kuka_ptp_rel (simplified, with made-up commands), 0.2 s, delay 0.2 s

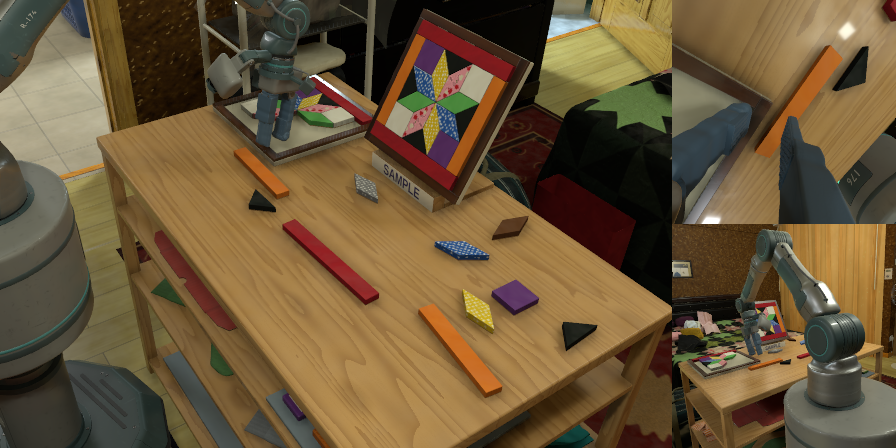R joints 20 41 91 -6 63 -109, 530 -205 68, -28 -1 -96, -96 -5 28, 37. Torso joints 79. Base. Camera -348 -1160 840, 60 52 -61, 66 -75 2

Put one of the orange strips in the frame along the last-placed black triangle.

PTP_REL {A1 1.93, A2 -0.27, A3 1.27, A4 0.84, A5 -0.66, A6 2.15}
